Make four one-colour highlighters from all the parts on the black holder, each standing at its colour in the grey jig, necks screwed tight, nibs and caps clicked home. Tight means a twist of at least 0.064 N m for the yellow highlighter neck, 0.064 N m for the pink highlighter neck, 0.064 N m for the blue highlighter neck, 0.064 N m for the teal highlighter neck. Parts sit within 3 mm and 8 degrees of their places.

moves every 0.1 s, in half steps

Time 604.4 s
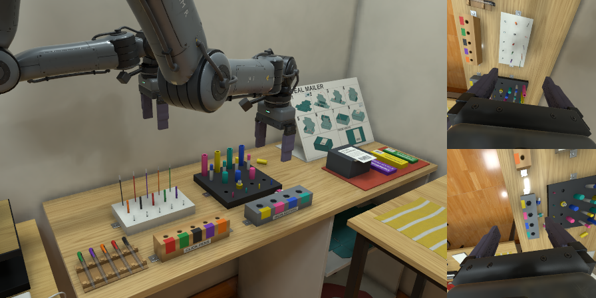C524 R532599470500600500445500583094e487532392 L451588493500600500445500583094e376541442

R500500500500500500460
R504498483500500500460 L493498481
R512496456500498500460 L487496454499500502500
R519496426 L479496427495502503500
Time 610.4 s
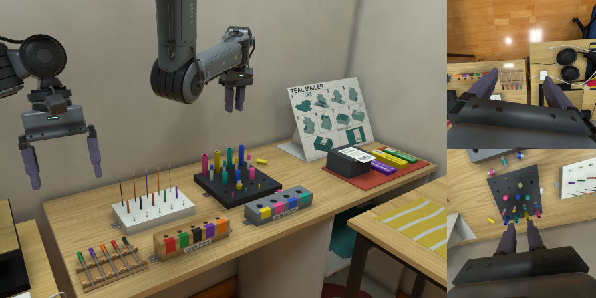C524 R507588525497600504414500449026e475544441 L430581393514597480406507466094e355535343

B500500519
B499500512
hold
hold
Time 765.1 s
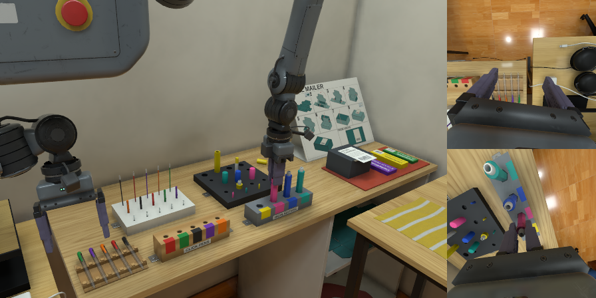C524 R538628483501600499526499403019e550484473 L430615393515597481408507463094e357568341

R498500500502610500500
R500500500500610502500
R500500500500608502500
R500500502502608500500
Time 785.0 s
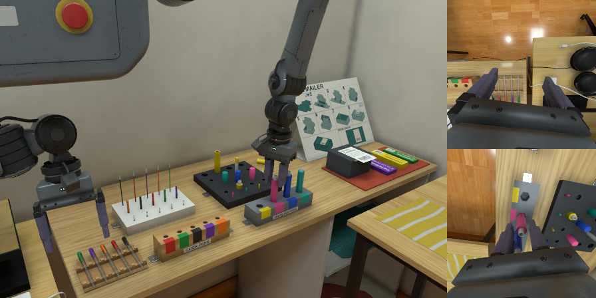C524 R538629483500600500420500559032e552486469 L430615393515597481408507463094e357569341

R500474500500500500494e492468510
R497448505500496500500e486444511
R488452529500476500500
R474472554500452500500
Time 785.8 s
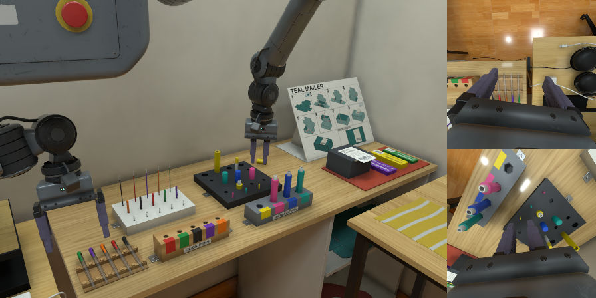C524 R527622504500600500401500510026e552490471 L430615393515597481408507463094e357569341

R455524597500442498500
R455522595500442500500
R454522593500442500500
R457522586500444498500
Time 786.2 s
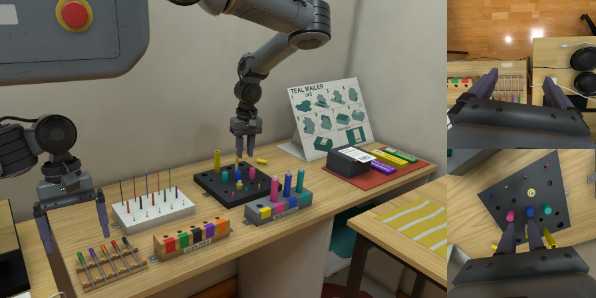C524 R518628526500600500406500467026e547518471 L430615393515597481408507463094e357569341

R464520566500456498500
R479516542500470500500
R492510518500484500500
hold
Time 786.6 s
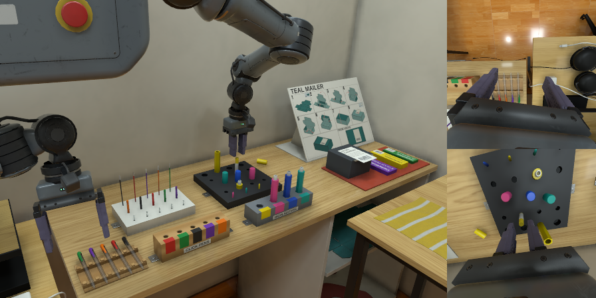C524 R512631536500600499417500444026e539528477 L430615393515597481408507463094e357569341

hold
R502500500
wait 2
R500518500502500500500
R500532500
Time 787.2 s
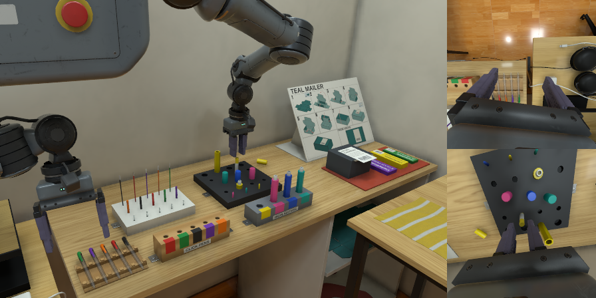C524 R512632536500600500417500445026e539529477 L430615394515597481408507463094e357569341

R500526498
R500512502
hold
hold
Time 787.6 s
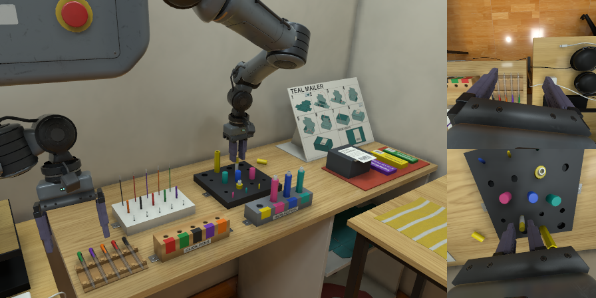C524 R512636536500600501417500445026e537531477 L430615393515597481408507463094e357569341

R500500500500502500482
hold
R500500500500500500500
hold
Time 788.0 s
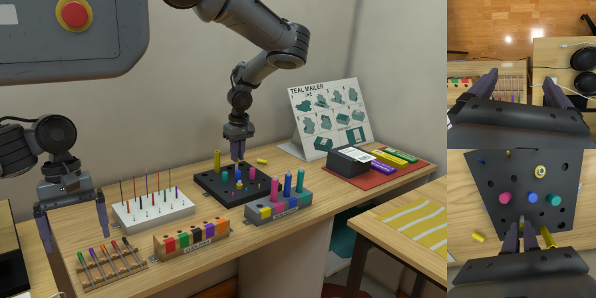C524 R512636536500600501416500445011e537531477 L430615393515597481408507463094e357569341

hold
hold
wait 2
R500478500
R500456500500496500500
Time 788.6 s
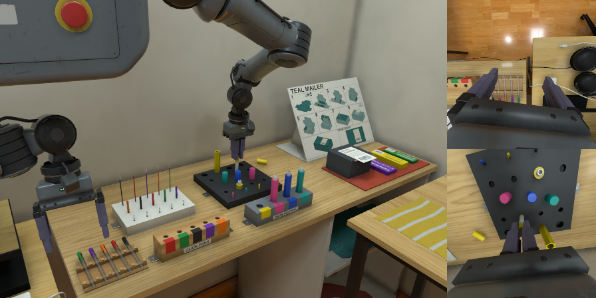C524 R512633536500600501417501445011e538530477 L430615393515597481408507463094e357569341

R500440502500474500500
R496430501500450500500
R488422501500432500500
R476422502498420500500
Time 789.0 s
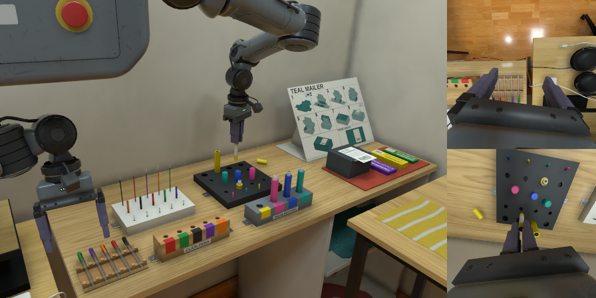C524 R511619536500600501440501420011e543521477 L430615393515597481408507463094e357569341

R452438507498416500500
R434460509498420500500e479502525
R434482507500434500500e474504531
R446498507500450500500e478500528
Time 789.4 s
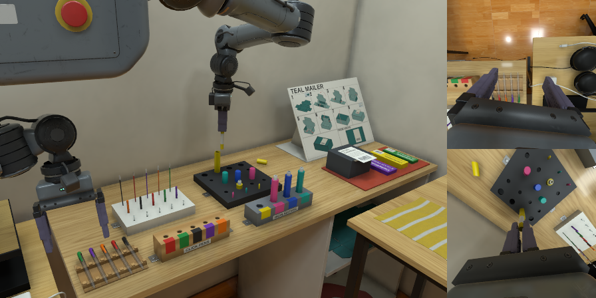C524 R497610538500600500499500400011e540519482 L430615393515597481408507463094e357569341

R470508503500472500500
R490512500
hold
hold
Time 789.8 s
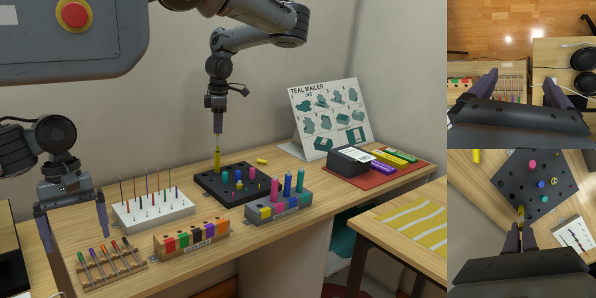C524 R495611538500600500507500400011e538520484 L430615393515597481408507463094e357569341

hold
R500502502
R500504502
R500510502
R502512501
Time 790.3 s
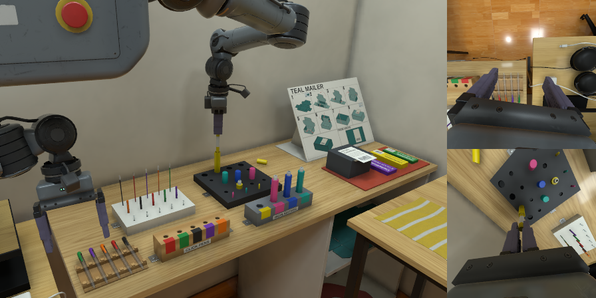C524 R495613538500600500506500400011e537520484 L430615393515597481408507463094e357569341

R500508500
hold
R500500500
hold
R500502500
R500516500
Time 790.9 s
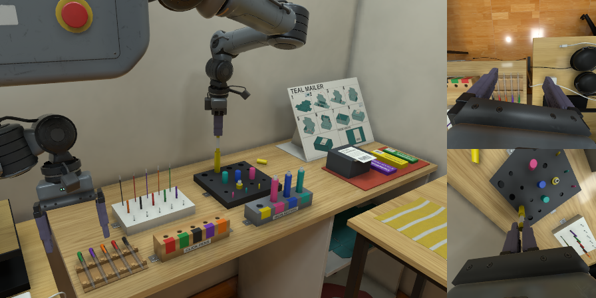C524 R495614538500600500506500400011e537521484 L430615393515597481408507463094e357569341

R500530498501498498500
R500542498
R500550500
R500548500
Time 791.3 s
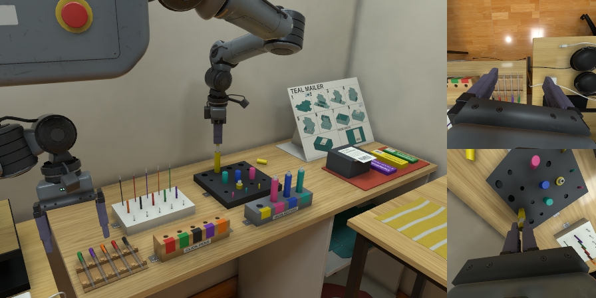C524 R495622538501600501507501400011e535525484 L430615393515597481408507463094e357569341

R500540500
R500528500
R500516500
R500506500
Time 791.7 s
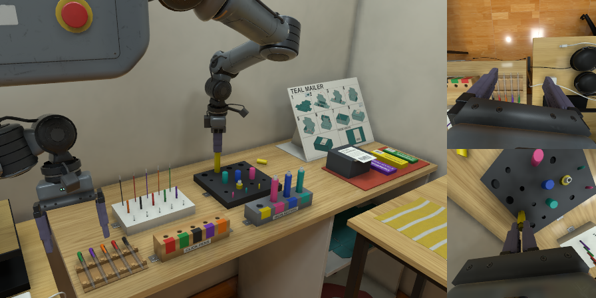C524 R495629538501600501507501400011e533528484 L430615393515597481408507463094e357569341

hold
hold
R500500500500500500521
hold
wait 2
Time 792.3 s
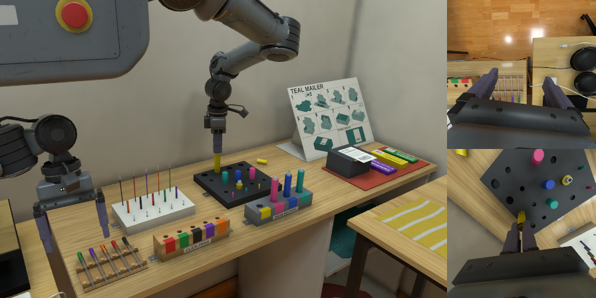C524 R495629538501600501507501400014e533528484 L430615393515597481408507463094e357569341

hold
hold
hold
hold
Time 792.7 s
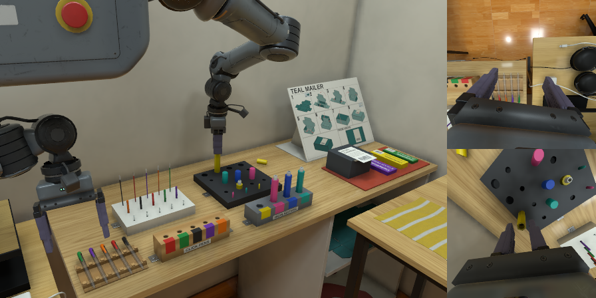C524 R495629538501600501507501400032e533528484 L430615393515597481408507463094e357569341

hold
hold
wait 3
R502512500499502502500
R502524500
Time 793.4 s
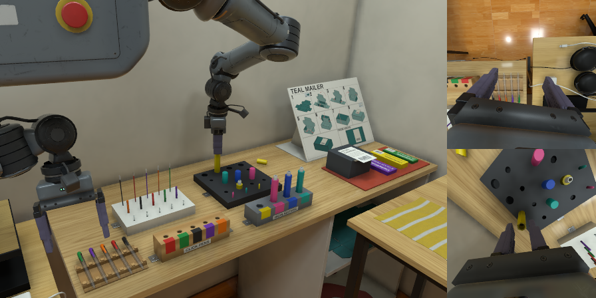C524 R495630538500600500507500400032e533528484 L430615393515597481408507463094e357569341

R500528500
R498526500
R500520500
R500510500
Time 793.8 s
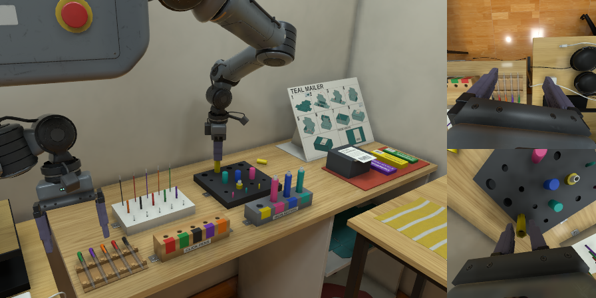C524 R495636538500600500506500400032e531531484 L430615393515597481408507463094e357569341

hold
hold
R500500500500500500482
hold
hold
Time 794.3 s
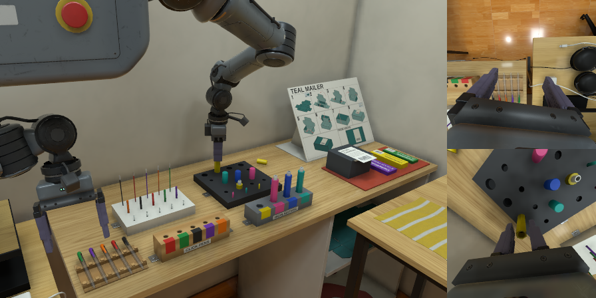C524 R495636538500600500506500400032e531531484 L430615393515597481408507463094e357569341

hold
hold
hold
hold
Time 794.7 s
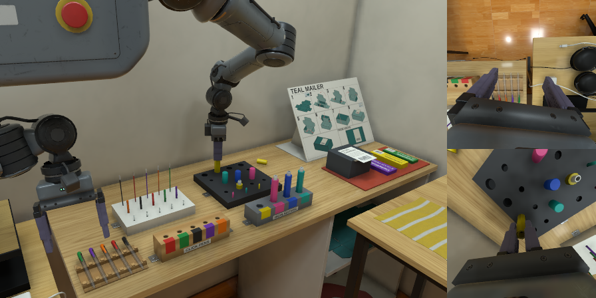C524 R495636538500600500506500400018e531531484 L430615393515597481408507463094e357569341

R500500500500500500494
hold
hold
R500480500
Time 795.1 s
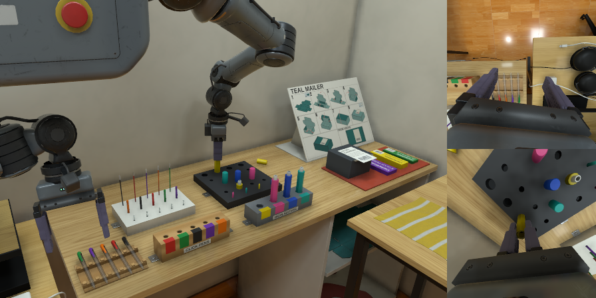C524 R495636538500600500506500400018e531531484 L430615393515597481408507463094e357569341

R501456498500498500500
R508434490500484500500
R514426474498466500500
R528440446498456500500
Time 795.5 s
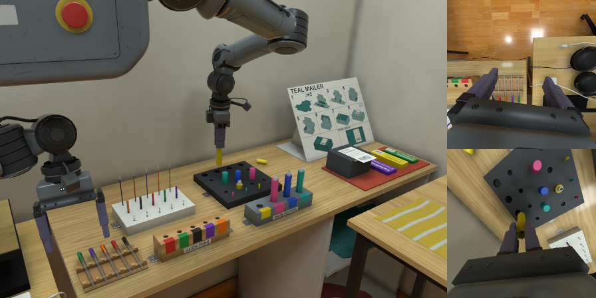C524 R497621534500600500524500403018e537523482 L430615394515597481408507463094e357569341

R541464420500454500500
R547488405500456500500
R547504405498460500500
R547508405498462500500
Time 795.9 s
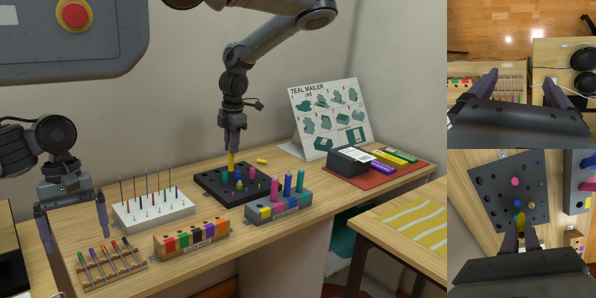C524 R507619514500600500554500416018e549507474 L430615393515597481408507463094e357569341

R547508405500462502500
R549510404500462502500
R548510406500462500500
R548508406500462500500
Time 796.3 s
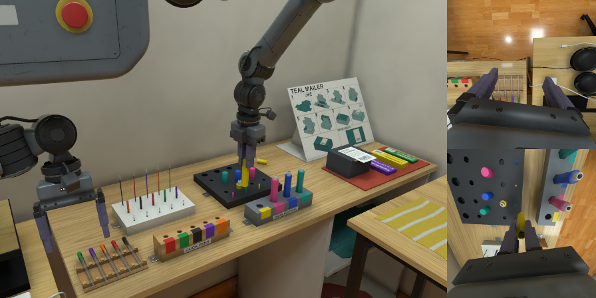C524 R518621492500600500576500435018e553491468 L430615393515597481408507463094e357569341

R548508406500464500500
R542512418500466500500
R532514437500472500500
R516514465500484500500
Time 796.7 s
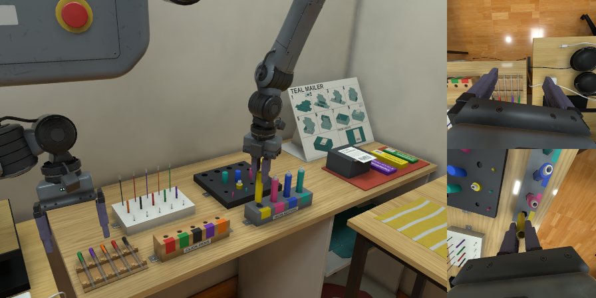C524 R526624477500600500588500453018e553484467 L430615393515597481408507463094e357569341

R505512488
R500508500
hold
hold
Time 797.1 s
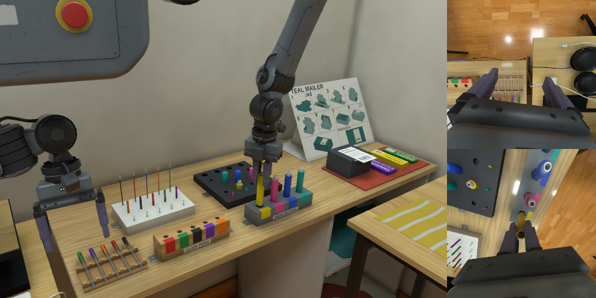C524 R527625476500600500589500455018e553485467 L430615393515597481408507463094e357569341

hold
hold
R500502500498498500500
R502506500
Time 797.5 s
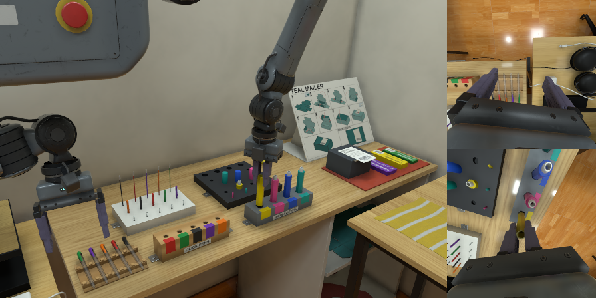C524 R527626476500600499590500456018e553485467 L430615393515597481408507463094e357569341

R502508501
R500510500
R500512500
R500512500
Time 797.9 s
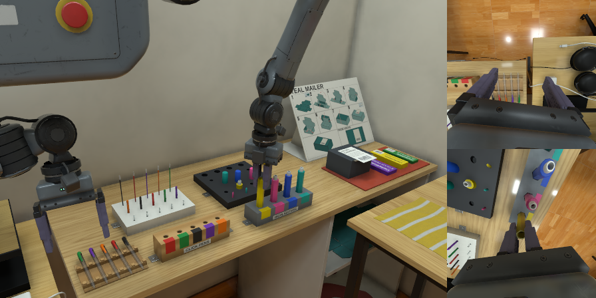C524 R527628476500600499590500456018e553487467 L430615393515597481408507463094e357569341

R500512500
R500510500
R500510500
R500510500
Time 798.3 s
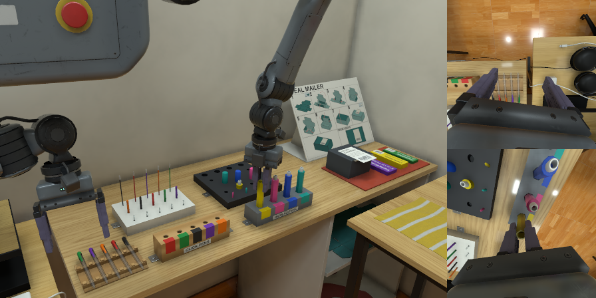C524 R527630476500600499590500456018e553490467 L430615393515597481408507463094e357569341

R500512500
R500512500
R500510500
R500510500
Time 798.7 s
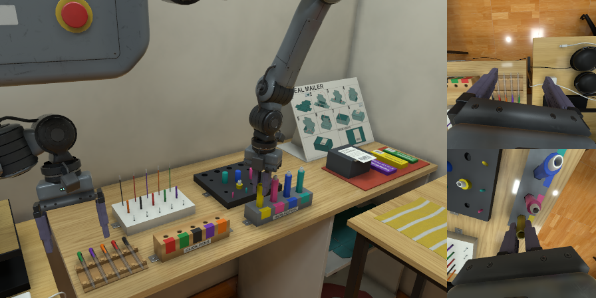C524 R527633476500600499590500456018e553492467 L430615393515597481408507463094e357569341

R500512500
R500512498
R500510500
R500510500
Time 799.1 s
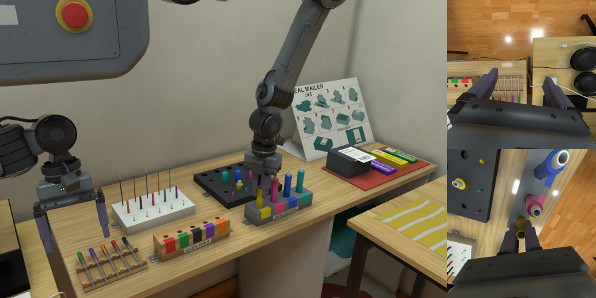C524 R527635476500600499590500456018e553495467 L430615393515597481408507463094e357569341

hold
hold
R500500500
hold
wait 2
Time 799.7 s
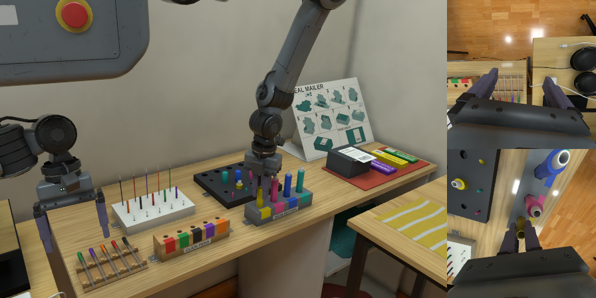C524 R527636476500600499590500456018e553495467 L430615393515597481408507463094e357569341

hold
R500500500500500500512
hold
hold
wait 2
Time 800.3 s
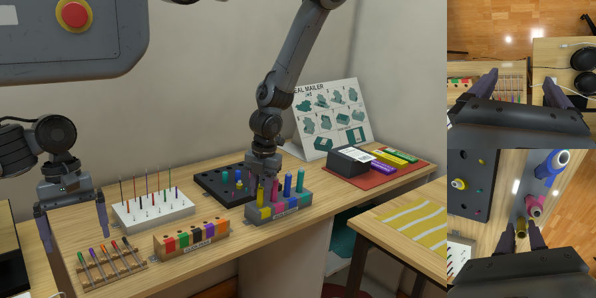C524 R527636476500600499590500456030e553495467 L430615393515597481408507463094e357569341

hold
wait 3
R500480500500500500505
R500458500
R500446502
